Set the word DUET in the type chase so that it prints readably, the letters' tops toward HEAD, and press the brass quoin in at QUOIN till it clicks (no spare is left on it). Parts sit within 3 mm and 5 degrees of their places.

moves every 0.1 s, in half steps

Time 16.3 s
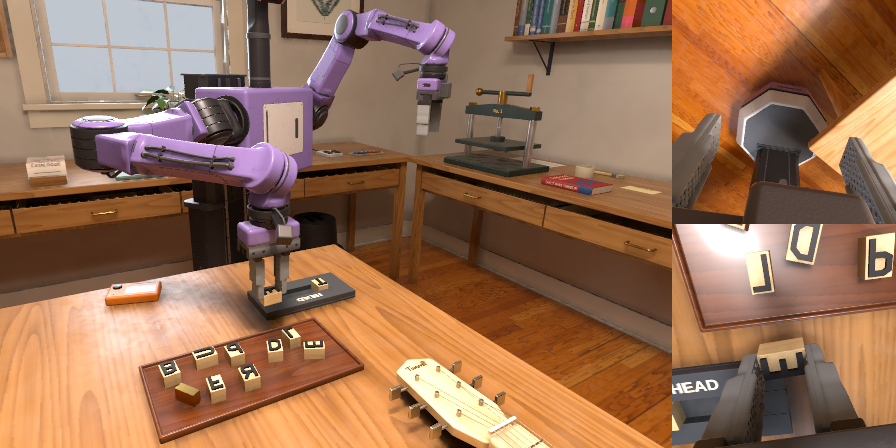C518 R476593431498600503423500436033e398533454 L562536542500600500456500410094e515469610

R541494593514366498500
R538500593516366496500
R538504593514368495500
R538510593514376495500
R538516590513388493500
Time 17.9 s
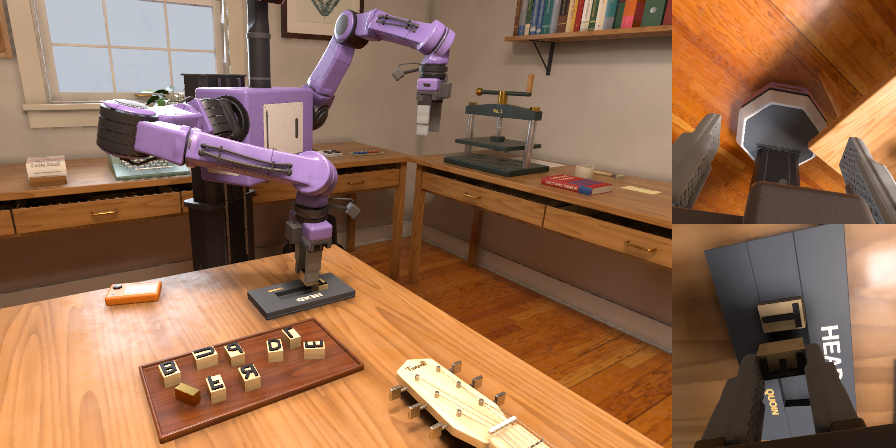C518 R490601462493599512551514415033e412526450 L562536542500600500456500410094e514469610

R501522499e507506499
R503522497e509510497
R504516496
R504512493
R503508494494500497500
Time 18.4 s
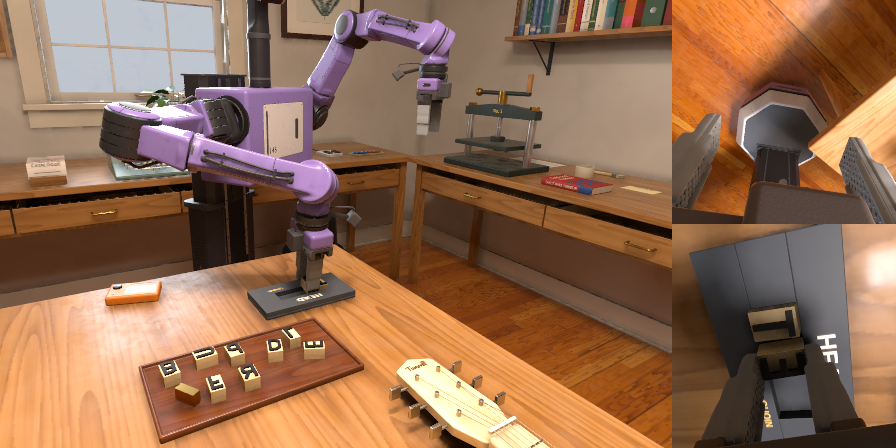C518 R490604462493599512551514415033e413527449 L562536542500600500456500410094e514469610

R501506499489500494500
R501508499483500491500
R503510500481500488500
R504512502485500490500
R506512503489500491500
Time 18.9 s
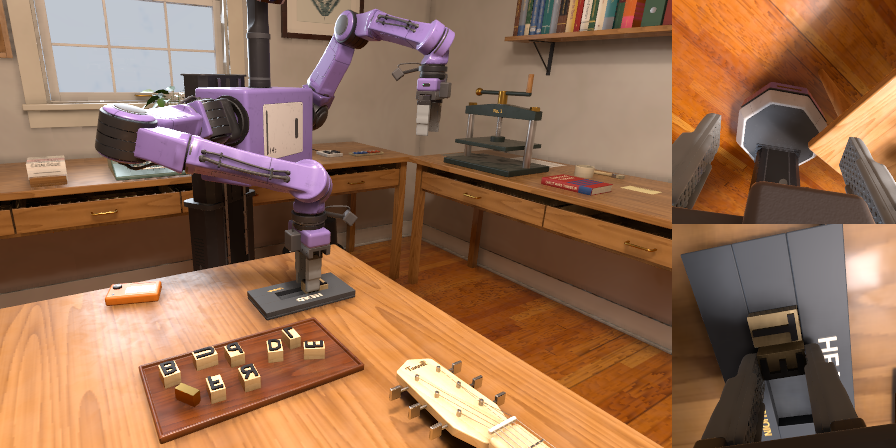C518 R490606462499600502552502415033e411528450 L562536542500600500456500410094e514469610

R507510504
R507506504
hold
hold
hold
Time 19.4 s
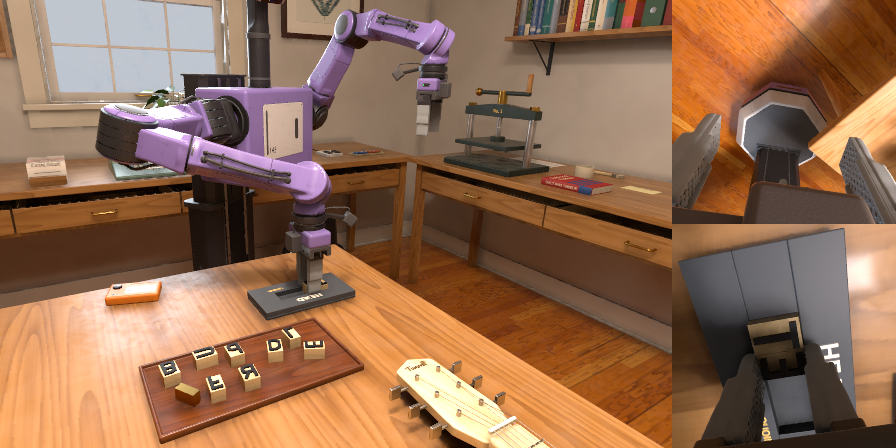C518 R491607463500600500552500415033e412528450 L562536542500600500456500410094e514469610

R501500501500500500510
R501500501500500500505
hold
hold
R500494500
R500484500
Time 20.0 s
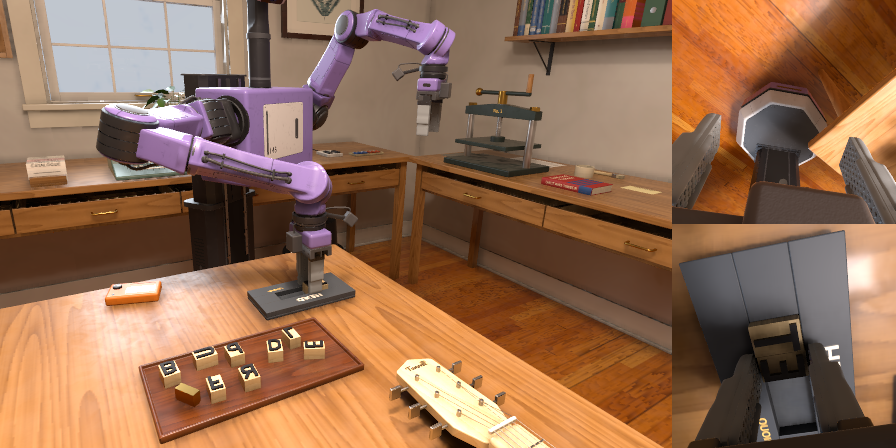C518 R491607463500600500552500415038e412528450 L562536542500600500456500410094e514469610

R495466491500506500500
R485448475500512500500
R468442448500530500500
R446450416500552500500
R430464390500576500500
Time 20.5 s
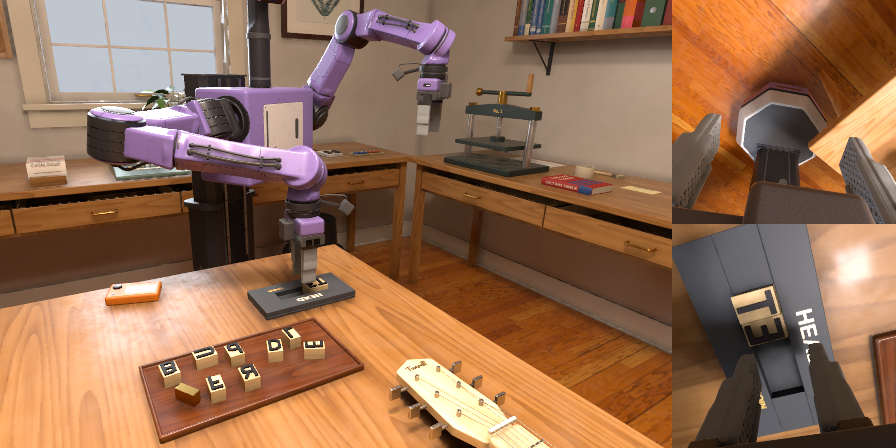C518 R487598456500600500541500409038e404530452 L562536542500600500456500410094e514469610

R419478373499594501500
R415488369500608503500
R413494367500616503500
R412500366500620503500
R414502364499618501500
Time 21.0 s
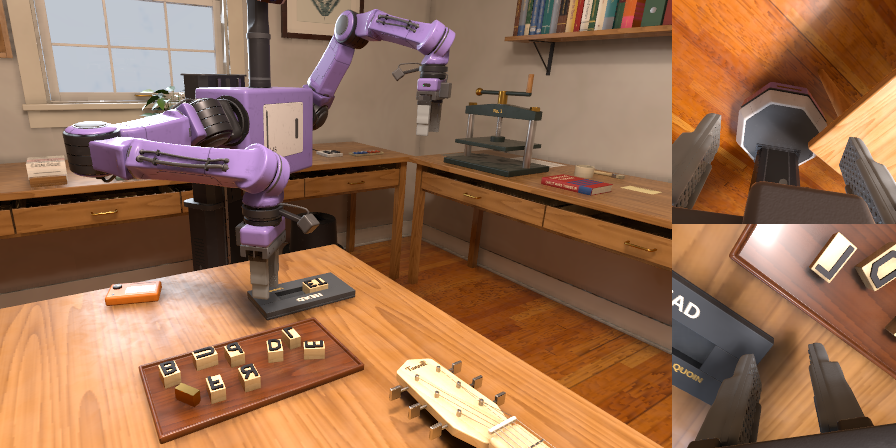C518 R471595431500600501471501404038e392537457 L562536542500600500456500410094e514469610

R416506370499608501500
R422510379499594501500
R431514395499576501500
R443518411499556501500
R458520435499538501500
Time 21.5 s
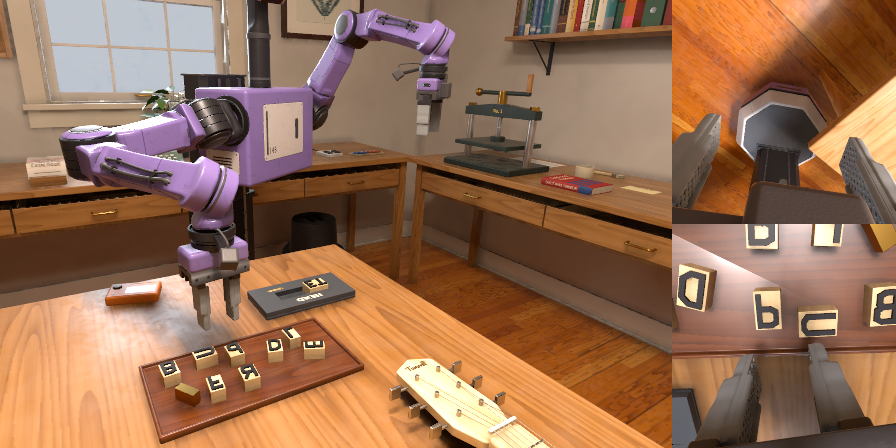C518 R457597408500600501421501439038e390538458 L562536542500600500456500410094e514469610

R473522457
R485518475
hold
hold
hold
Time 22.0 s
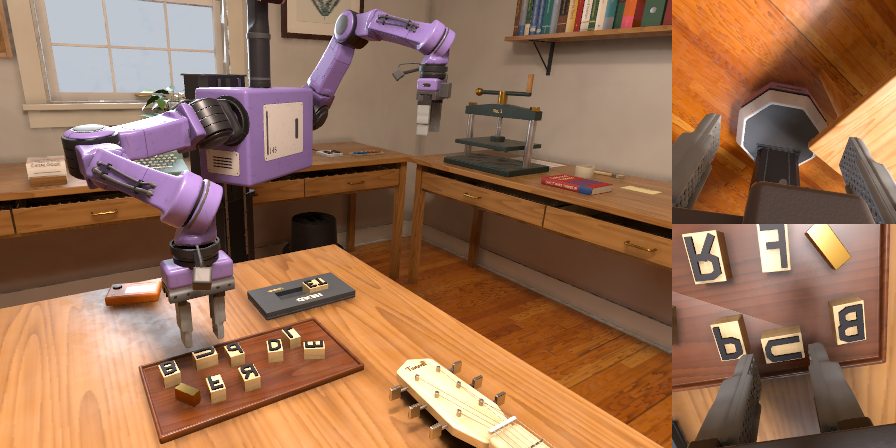C518 R453600402500600500416500446038e391538458 L562536542500600500456500410094e514469610

hold
R499508501
R499518501
R499532501500502500500
R500538500
R500536500
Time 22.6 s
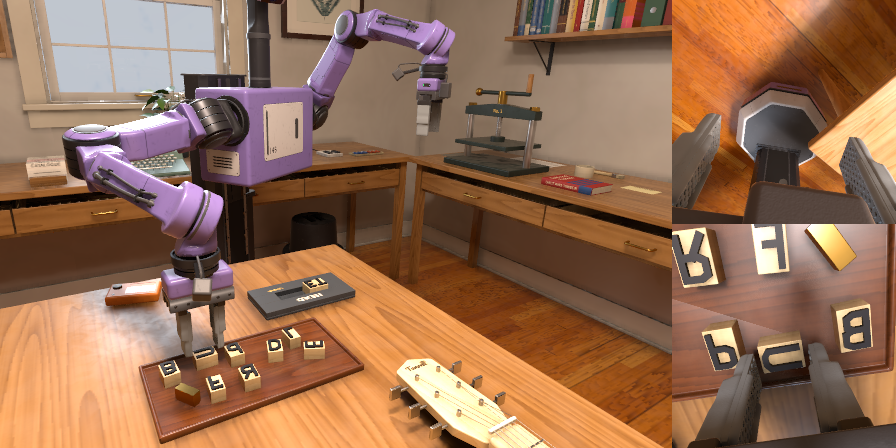C518 R453605402500600500415500447038e392538457 L562536542500600500456500410094e514469610

R500528500
hold
R500508500
hold
R500500500499500499462
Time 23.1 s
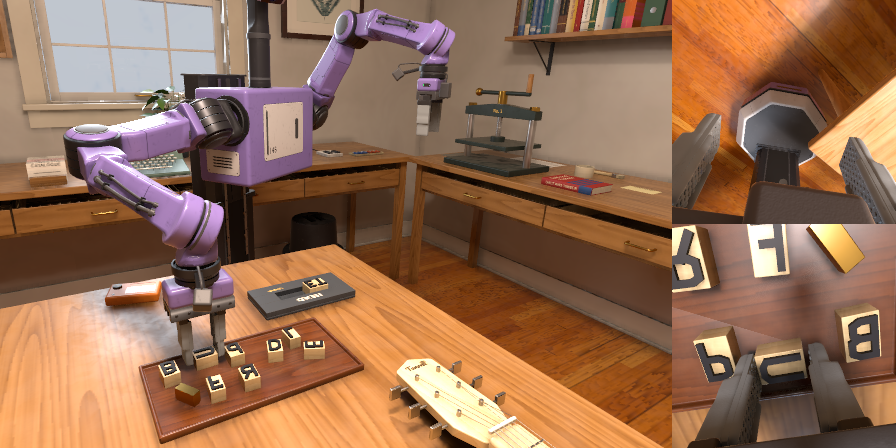C518 R453608402500600500415500447038e392538457 L562536542500600500456500410094e514469610

hold
hold
hold
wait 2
R500488500
R501470504500498500500
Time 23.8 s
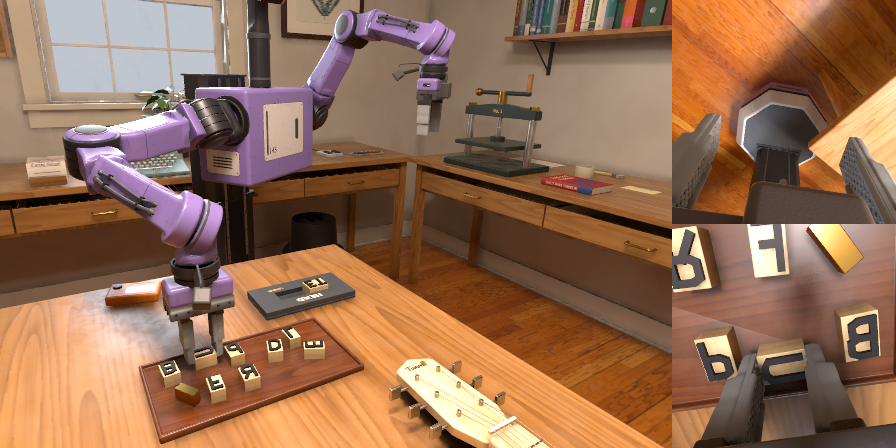C518 R453607402500600500415500447033e392538457 L562536542500600500456500410094e514469610

R511444517501490501500
R523426542501478501500
R544426576506452503500
R563440611507422504500
R576462637511394503500
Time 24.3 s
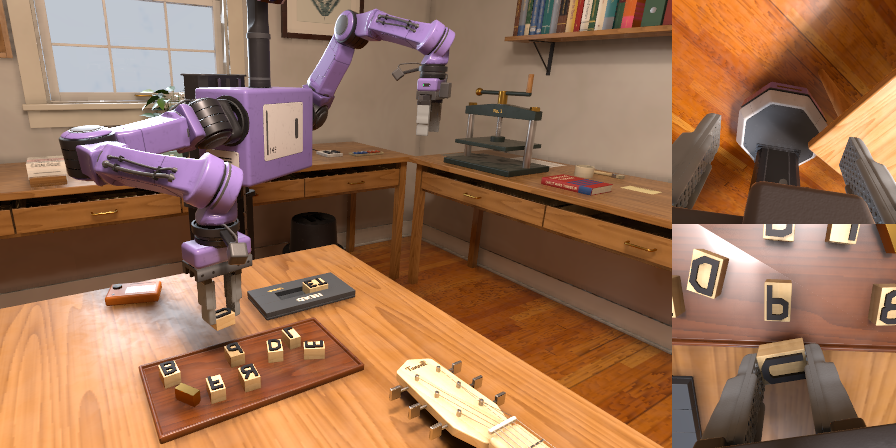C518 R459596411499600501428500431033e390538458 L562536542500600500456500410094e514469610

R585480648513374502500
R587492654516364499500
R586500655517362498500
R582508651519372496500
R576516640517386495500
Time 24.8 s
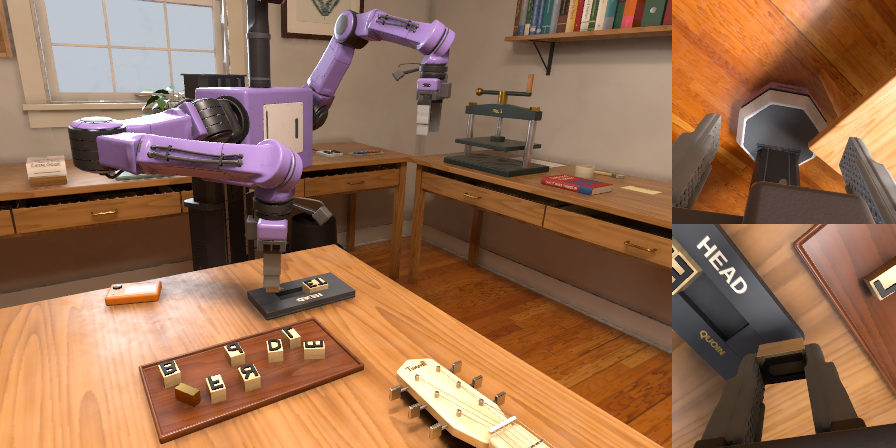C518 R477594443494600508516509402033e396534455 L562536542500600500456500410094e514469610

R566524619514410495500
R551532595510434496500
R533532565507460496500
R519530537
R509520519
